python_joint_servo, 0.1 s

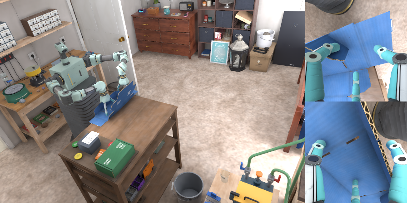R joints 94 23 -97 98 -119 101 102, 499 -71 854, 2 0 -100, -52 85 -1, 142, tips 0 -83 147, 71 41 146, -73 39 147. L joints 92 36 -89 96 -119 105 126, 522 162 883, 1 -10 -100, -16 98 -10, 91, tips 0 54 147, 49 -21 146, -47 -27 147. Torso joints 274. Base. Camera 1803 -1106 2053, -49 63 -60, 84 53 -13
right.servo_j([1.637, 0.400, -1.693, 1.703, -2.085, 1.756, 1.780])
right.gripper.move(0.142)
right.move_thumb(0.000, -0.083, 0.147)
right.move_index(0.071, 0.041, 0.146)
right.move_middle(-0.073, 0.039, 0.147)
left.servo_j([1.605, 0.634, -1.557, 1.676, -2.075, 1.832, 2.197])
left.gripper.move(0.091)
left.move_thumb(0.000, 0.054, 0.147)
left.move_index(0.049, -0.021, 0.146)
left.move_middle(-0.047, -0.027, 0.147)
torso.move(0.274)
base.move(0.000, 0.000, 0.000)

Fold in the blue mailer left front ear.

right.servo_j([1.623, 0.396, -1.698, 1.687, -2.078, 1.752, 1.764])
right.gripper.move(0.136)
right.move_thumb(0.000, -0.081, 0.148)
right.move_index(0.070, 0.041, 0.146)
right.move_middle(-0.071, 0.040, 0.147)
left.servo_j([1.621, 0.520, -1.574, 1.617, -2.104, 1.865, 2.271])
left.gripper.move(0.092)
left.move_index(0.047, -0.028, 0.146)
left.move_middle(-0.047, -0.027, 0.146)
